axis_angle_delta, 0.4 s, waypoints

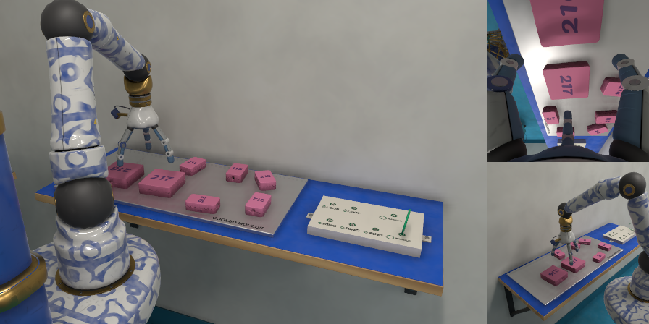R 451 127 95, 0 -3 -100, 87 -50 1, 142, tips 0 -80 147, 69 40 147, -69 39 147. Base. Camera -530 -577 584, 85 35 -40, 38 -92 0

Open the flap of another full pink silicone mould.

position: 0.0 -2.9 -0.1; rotation: -0.04 -0.04 -1.00 37.2; thumb: 0.0 0.0 0.0; index: 0.0 0.0 0.0; middle: 0.0 0.0 0.0
base: 0.0 0.0 0.0
